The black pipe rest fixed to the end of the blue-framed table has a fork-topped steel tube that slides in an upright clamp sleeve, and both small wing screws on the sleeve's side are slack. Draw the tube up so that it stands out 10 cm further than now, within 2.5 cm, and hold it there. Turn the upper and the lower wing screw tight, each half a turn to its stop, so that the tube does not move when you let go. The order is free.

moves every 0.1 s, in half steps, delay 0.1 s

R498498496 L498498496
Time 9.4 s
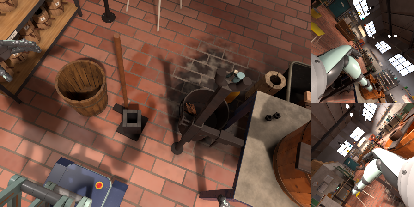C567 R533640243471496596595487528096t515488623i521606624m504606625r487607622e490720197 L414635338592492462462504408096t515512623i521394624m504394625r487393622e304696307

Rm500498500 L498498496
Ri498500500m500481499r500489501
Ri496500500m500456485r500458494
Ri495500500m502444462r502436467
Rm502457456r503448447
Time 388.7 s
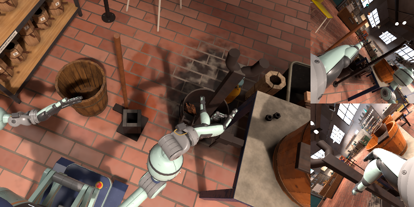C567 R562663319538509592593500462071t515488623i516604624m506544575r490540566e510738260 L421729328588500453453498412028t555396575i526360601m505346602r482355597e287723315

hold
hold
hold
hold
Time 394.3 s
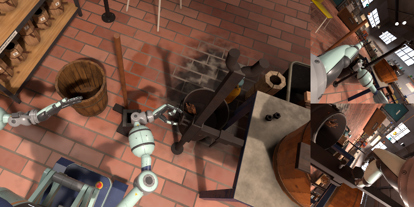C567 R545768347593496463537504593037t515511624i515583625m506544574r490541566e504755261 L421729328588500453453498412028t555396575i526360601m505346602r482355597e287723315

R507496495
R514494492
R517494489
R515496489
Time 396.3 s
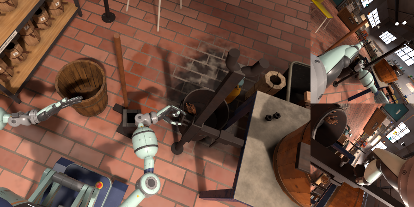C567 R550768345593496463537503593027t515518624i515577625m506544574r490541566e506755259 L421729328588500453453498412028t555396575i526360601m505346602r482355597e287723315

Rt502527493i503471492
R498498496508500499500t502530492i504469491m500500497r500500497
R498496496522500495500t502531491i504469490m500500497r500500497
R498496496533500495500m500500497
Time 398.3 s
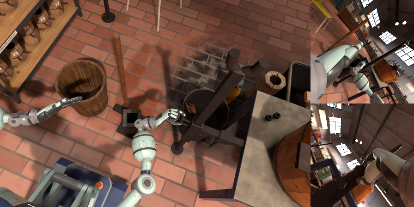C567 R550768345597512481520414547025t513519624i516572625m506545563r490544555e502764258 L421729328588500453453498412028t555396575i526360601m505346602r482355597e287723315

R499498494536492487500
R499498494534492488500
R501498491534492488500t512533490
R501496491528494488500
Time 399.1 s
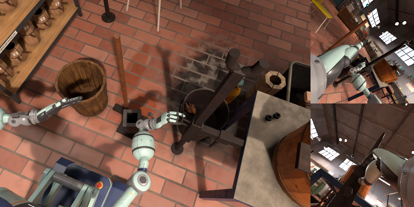C567 R550768345600506492507402517023t508520624i519573626m506545563r490544555e496767262 L421729328588500453453498412028t555396575i526360601m505346602r482355597e287723315

Rt510517497i500484496
Rt499500500i501500500
hold
Rt500499500i500501500
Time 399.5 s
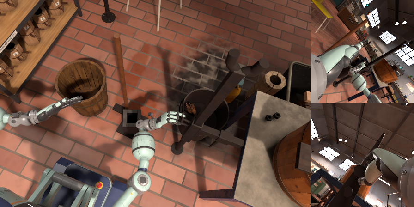C567 R550768345600506492507402517026t507519624i519574626m506545563r490544555e496767262 L421729328588500453453498412028t555396575i526360601m505346602r482355597e287723315

hold
Rt501500500i500501500
Rt501496500i500504500m500500501
Rt505491500i499510500m500499505r500498504
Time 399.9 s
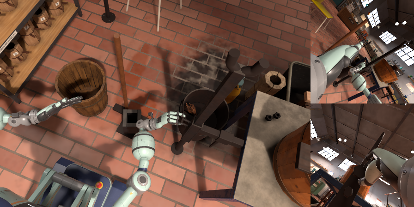C567 R550768345600505492507402516028t507517624i519575626m506545563r490544555e496767262 L421729328588500453453498412028t555396575i526360601m505346602r482355597e287723315

Rt507490501i497510500m500500506r500499505
Rt506494501i497506500m500500506r500499505
Rt503499501i497500500m500500506r500499506
Rm500499505
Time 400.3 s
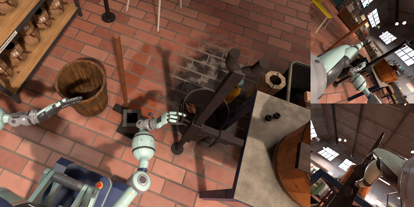C567 R550768345600505492507402516042t514508624i516585626m506544569r490542561e496767262 L421729328588500453453498412028t555396575i526360601m505346602r482355597e287723315

R492496497r500499504
R483496501m500500502r500499502
R478496505494500501500
R483498505482500503500e493496509
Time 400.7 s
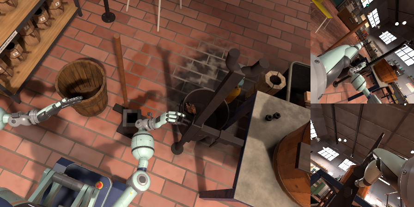C567 R548768345600505492507402516039t514509625i515583626m506543574r490540565e496767262 L421729328588500453453498412028t555396575i526360601m505346602r482355597e287723315

R490500502472502505500e504494500
R494498501467502505500e507496497
R492502501465502504500
R492504501463502505500
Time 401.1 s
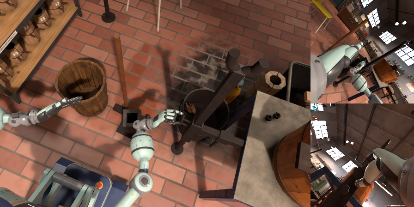C567 R546768346599506490510407536039t514509625i515583626m506544574r490540566e499766260 L421729328588500453453498412028t555396575i526360601m505346602r482355597e287723315

R494506501463502505500
R494506501463502505500
R496506500463502505500
R496506500464500507500
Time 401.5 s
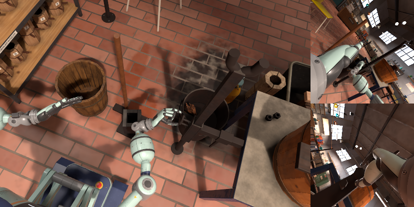C567 R545770347599505486513420559039t514509625i515583626m506544574r490540566e502765257 L421729328588500453453498412028t555396575i526360601m505346602r482355597e287723315

R497506499464502507500
R496506500464502507500e502490504
R496506500463502505500
R497506499465502504500
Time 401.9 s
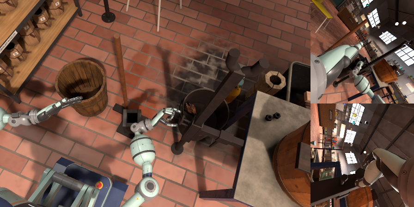C567 R544772347598505483516440578039t514509625i515583626m506544574r490540566e505763255 L421729328588500453453498412028t555396575i526360601m505346602r482355597e287723315

R497508499466502506500
R497508499464502507500
R497508499464502507500
R497508499463502505500
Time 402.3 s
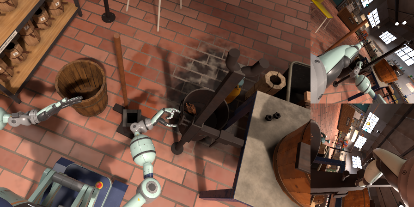C567 R544774347598503480519463591039t514509625i515583626m506544574r490540566e507761254 L421729328588500453453498412028t555396575i526360601m505346602r482355597e287723315

R497508499463500505500
R497508499464500507500
R499508498464502507500e492488517
R497508499464502507500
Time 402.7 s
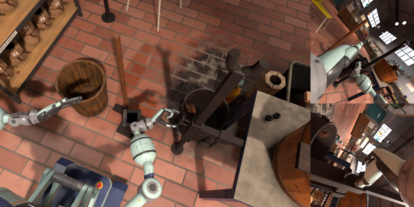C567 R544776348598501479521489597039t514509625i515583626m506544574r490540566e508760254 L421729328588500453453498412028t555396575i526360601m505346602r482355597e287723315

R497508499465502504500
R497508499466502506500
R499508498464502507500
R500508496464502507500
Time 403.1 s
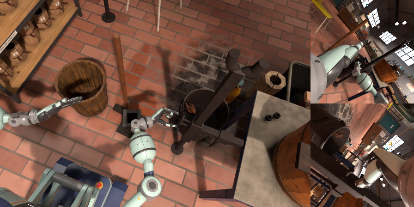C567 R544778348597497477523515596039t514509625i515583626m506544574r490540566e508757255 L421729328588500453453498412028t555396575i526360601m505346602r482355597e287723315

R500510496463502505500
R499508498463502505500
R499508498464502507500
R498508496464502507500
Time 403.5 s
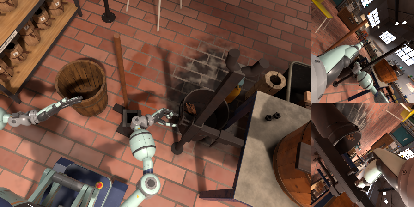C567 R544780348597494477524541588039t514509625i515583626m506544574r490540566e506756258 L421729328588500453453498412028t555396575i526360601m505346602r482355597e287723315

R500510496463502505500
R498508496465502504500
R500506496466502506500
R502506495466502506500
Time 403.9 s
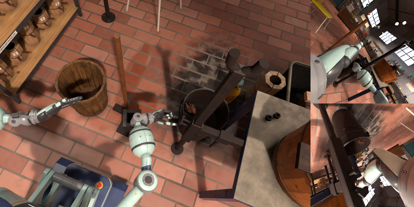C567 R544783347597490477524563574039t514509625i515583626m506544574r490540566e504754261 L421729328588500453453498412028t555396575i526360601m505346602r482355597e287723315

R502506495469502504500
R502504495476502504500
R500502496482502503500
hold
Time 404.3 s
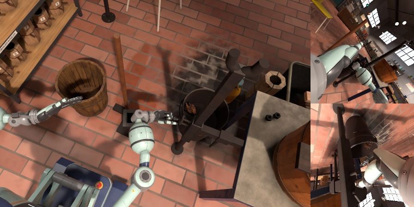C567 R545784347597488478523578559039t514509625i515583626m506544574r490540566e500753265 L421729328588500453453498412028t555396575i526360601m505346602r482355597e287723315

hold
hold
R515496494503508507500t501499500
R526494489505516513500t501503500i500496500
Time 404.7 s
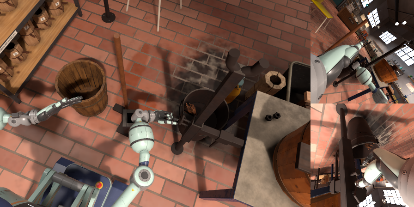C567 R545784347597488477523579557039t514509625i515583626m506544574r490540566e500753266 L421729328588500453453498412028t555396575i526360601m505346602r482355597e287723315

R525494487504514509500t500506500i500493500
R515498489502506504500t500510500i500490500
R508498492t500510500i500495500
Rt500503500i500495500
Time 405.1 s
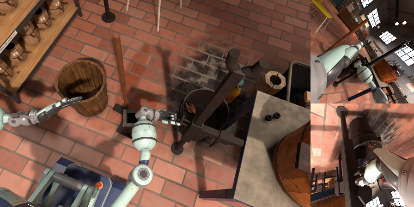C567 R550784346595494469523579557029t515516625i515576626m506544574r490540566e498751268 L421729328588500453453498412028t555396575i526360601m505346602r482355597e287723315

Rt500503499
Rt500502499i500494499
Rt500501500i500497500
Rt500503500i500495500
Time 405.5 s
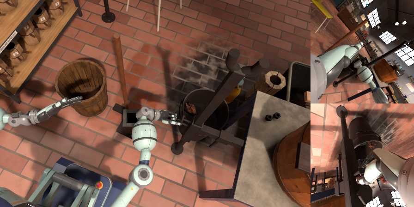C567 R550784346595494469523579557022t515521624i515571625m506544574r490540566e498751267 L421729328588500453453498412028t555396575i526360601m505346602r482355597e287723315

Rt500504500i500495500
Rt500505500i500494500
Rt500504500i500494500
Rt500504500i500499500
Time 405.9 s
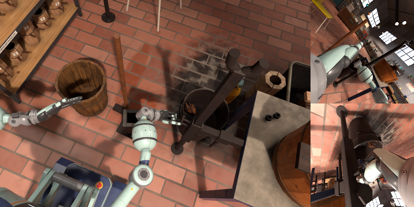C567 R550784346595494469523579557015t515524624i515566626m506544574r490540566e498751267 L421729328588500453453498412028t555396575i526360601m505346602r482355597e287723315

Rt500504500
Rt500504500
Rt500504500
Rt500504500
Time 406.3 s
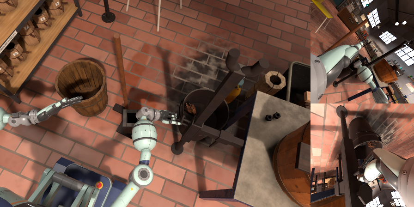C567 R550784346595494469523579557011t515529624i515566626m506544574r490540566e498751267 L421729328588500453453498412028t555396575i526360601m505346602r482355597e287723315

Rt500504500
Rt500504500
Rt500504500
Rt500506498i501491498
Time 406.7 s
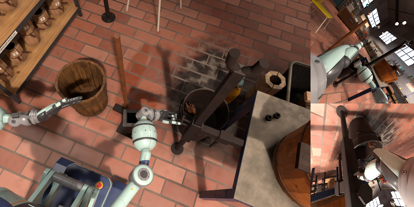C567 R550784346595494469523579557008t515533625i515567626m506544574r490540566e498751267 L421729328588500453453498412028t555396575i526360601m505346602r482355597e287723315

Rt501517494i503480494m500500497r500500498
Rt503527488i505470488r500500497
R498498496504500498500t503529487i505469486m500500497
R498498496517502495500t503529487i505469486m500500497r500500497
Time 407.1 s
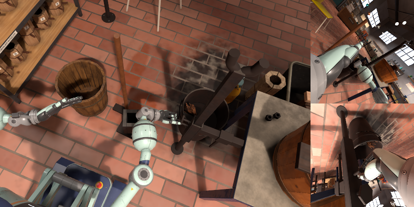C567 R551784346595494469523579557005t515534624i515564626m506544572r490540563e498751267 L421729328588500453453498412028t555396575i526360601m505346602r482355597e287723315

R498496496530504489500t504529487m500500497r500500497e494506502
R498496496537504489500m500500497
R499496498538504488500m500500497r500501497
R499496498538504488500
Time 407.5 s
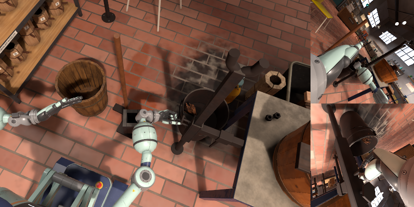C567 R550784346594496466528564571004t513534624i518564626m506544568r490540560e501752265 L422729328588500453453498412028t555396575i526360601m505346602r482355597e287723315

R499494498540504487500t508529487m500500497r500501497
R499494498540504487500
R499494498538504488500t509530487m500500497r500501498
R501494497538504488500
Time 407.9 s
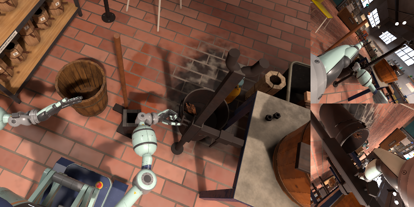C567 R550784346593499463534539585004t513534624i518563625m506544565r490541557e502755262 L422729328588500453453498412028t555396575i526360601m505346602r482355597e287723315

R501494497540502487500
R501494497540502487500t509530486i503471487m500501499r500501499
R501494497538502488500
R501494497538502488500
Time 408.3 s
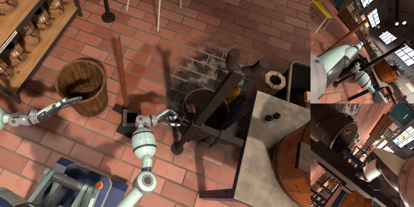C567 R550784346592503462537511592005t515533624i516563625m506545563r490543556e503758261 L422729328588500453453498412028t555396575i526360601m505346602r482355597e287723315

R500494496540500487500i505473488
R500494496540500487500
R500496496538500488500e481510512
R500496496538500488500
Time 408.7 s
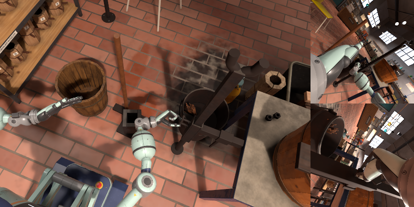C567 R550784346593507464537482591006t518533624i515562625m506545563r490543555e502761260 L422729328588500453453498412028t555396575i526360601m505346602r482355597e287723315

R500494496538498488500
R500496496540498487500t503531486
R502494495540498487500
R502494495540498487500
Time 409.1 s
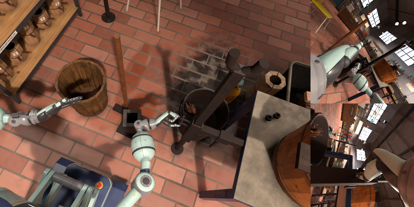C567 R550784345594510467533455583006t518532624i515562625m506545563r490543555e501763260 L421729328588500453453498412028t555396575i526360601m505346602r482355597e287723315

R502494495538498488500
R499494494538498488500
R501494493540496487500
R501494491540496487500
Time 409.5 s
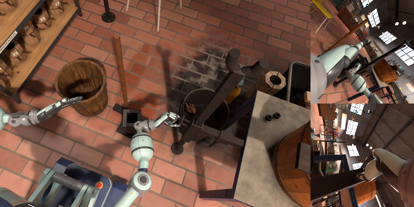C567 R550784345595512473528432568006t517532624i515561625m506545563r490543555e498766261 L422729328588500453453498412028t555396575i526360601m505346602r482355597e287723315

R501494491539496485500
R500494489539498485500
R500492489536498487500
R500492489522498491500
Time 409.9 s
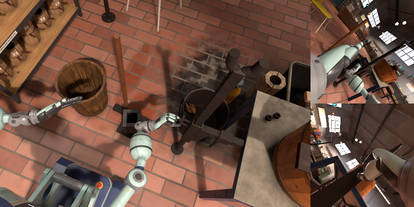C567 R550784345597510479519414546006t517532624i515562625m506545563r490543555e492768264 L422729328588500453453498412028t555396575i526360601m505346602r482355597e287723315

hold
R500490489504500498500t504532486i505474489
hold
hold
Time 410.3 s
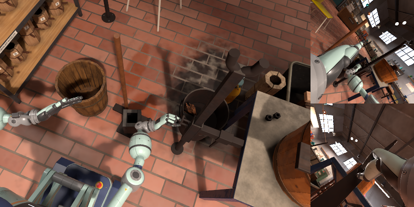C567 R550784345598509481517410540006t517532624i515562625m506545563r490543555e489769266 L422729328588500453453498412028t555396575i526360601m505346602r482355597e287723315

Rt502525491i503480493
Rt500509498i501493498
Rt500499500i500501500
R501492491
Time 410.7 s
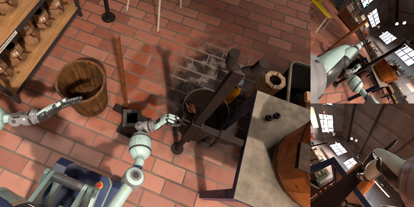C567 R550784345598509481516410540007t517531625i515562625m506545563r490543555e489769266 L422729328588500453453498412028t555396575i526360601m505346602r482355597e287723315

Ri500501500
R497494493t500501500i500501500
Rt500499500i500503500
Rt500493499i500507500m500499503r500499503
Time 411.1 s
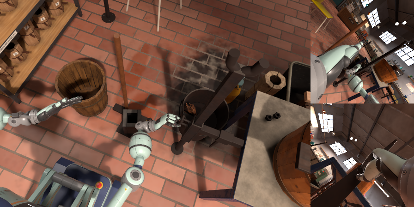C567 R550784345598509480517410540011t517528625i515563625m506545563r490543555e489769266 L421729328588500453453498412028t555396575i526360601m505346602r482355597e287723315

Rt499490499i500509500m500500504r500499505
Rt499492499m500498507r500499506
Rt499497500i500503500m500499507r500499505
Rt499501500m500499507r500499505
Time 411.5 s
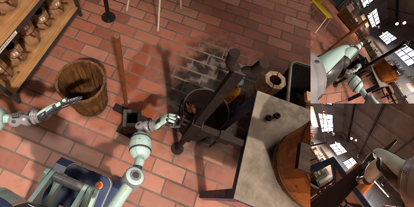C567 R550784345598509480517410540023t516520624i515572625m506543568r490542561e489769266 L421729328588500453453498412028t555396575i526360601m505346602r482355597e287723315

R497496493494500502500r500499504
R498496496475502508500r500499503
R500494500452506516500
R500494500441506521500e528482490
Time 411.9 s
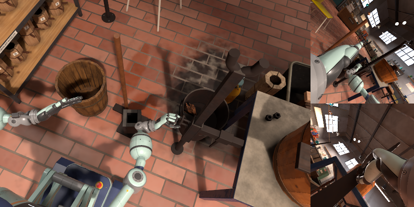C567 R550784345597510478520416550022t515521624i515572625m506543574r490540566e491768264 L421729328588500453453498412028t555396575i526360601m505346602r482355597e287723315

R500496500440506521500
R500498500437506520500
R498498501437504520500
R498496501438502518500
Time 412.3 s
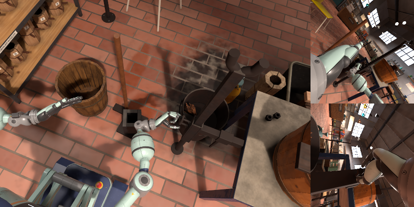C567 R550784346594511468533450580021t515521624i515572625m506543574r490540566e499764260 L421729328588500453453498412028t555396575i526360601m505346602r482355597e287723315

R499498498438502518500
R499498498438502518500
R499498498438500518500e494478518
R497498499438498518500
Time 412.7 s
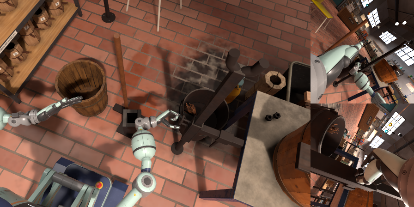C567 R550784346593505463538493592021t515521624i515572625m506543574r490540566e502761260 L421729328588500453453498412028t555396575i526360601m505346602r482355597e287723315

R498498496438498518500
R497500497439498519500
R497500497439496519500
R496498495437494520500
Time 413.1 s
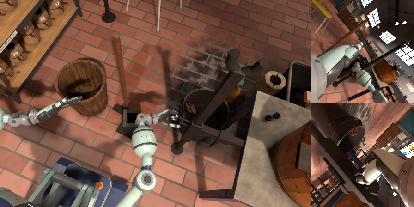C567 R550784346593499463535539585021t515521624i515572625m506543574r490540566e502756262 L421729328588500453453498412028t555396575i526360601m505346602r482355597e287723315

R498498494439494519500
R496498495439492519500
R497498493443492520500
R497496493464494513500
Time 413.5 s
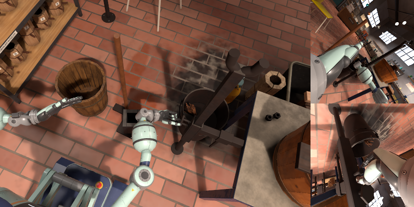C567 R550784346595494469524576560021t515521624i515572625m506543574r490540566e499752266 L421729328588500453453498412028t555396575i526360601m505346602r482355597e287723315

hold
R498498496498500501500
hold
hold
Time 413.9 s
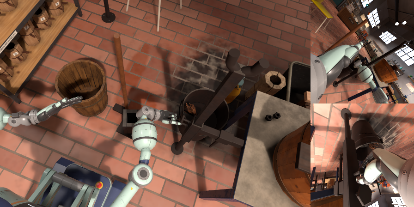C567 R550784346595495471521583552021t515521624i515572625m506543574r490540566e498751268 L421729328588500453453498412028t555396575i526360601m505346602r482355597e287723315

R498496494
hold
Rt500503500i500498500
Rt500505500i500497500
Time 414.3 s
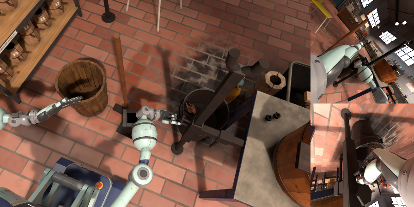C567 R550784346595495471521583552021t515521624i515572625m506543574r490540566e498751268 L421729328588500453453498412028t555396575i526360601m505346602r482355597e287723315

Ri500497500
Rt500504500i500496500
Rt500504500
Ri500496500
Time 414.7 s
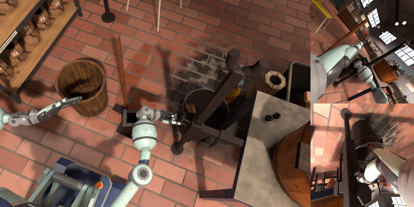C567 R550784346595495471521583552014t515527624i516569625m506543574r490540566e498751268 L421729328588500453453498412028t555396575i526360601m505346602r482355597e287723315

Rt499504500i499497500
Rt499504500i499496500
Ri500501500
Rt500504500i500501500
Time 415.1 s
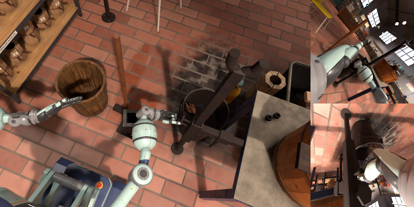C567 R550784346595495471521583552008t515531624i515566625m506543574r490540566e498751268 L421729328588500453453498412028t555396575i526360601m505346602r482355597e287723315

Rt500504500
Rt501500500
Rt501510496i501489497m500500499r500500499
Rt502521492i503478493m500500497r500500497
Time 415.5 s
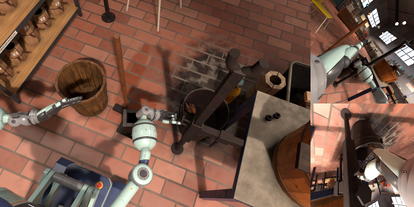C567 R550784346595495471521583552007t515533625i515567625m506543574r490540566e498751268 L421729328588500453453498412028t555396575i526360601m505346602r482355597e287723315

Rt503529487i505471488
Rm500500497r500500497
R497498497507502497500m500500497r500500497
R497498497521502493500m500500497
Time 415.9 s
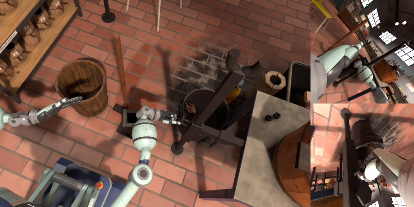C567 R551784346595495470521583552004t515535624i516564625m507543570r490540562e498751268 L421729328588500453453498412028t555396575i526360601m505346602r482355597e287723315

R498498496530504489500t504528488m500500497r500500497
R499496498536504487500m500500497r500501497e496508502
R499496498536504487500
R499494498537504489500t507529487m500500497r500501498
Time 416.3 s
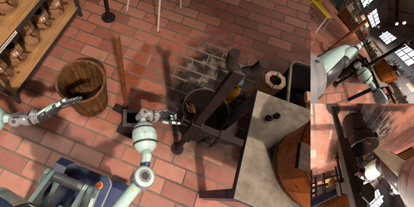C567 R550784345594495467527568568004t513535624i516564625m507543567r490541559e500752266 L421729328588500453453498412028t555396575i526360601m505346602r482355597e287723315

R499494498537504489500
R500494500537504489500m500501498r500501498
R500494500537504489500
R501494497537502489500
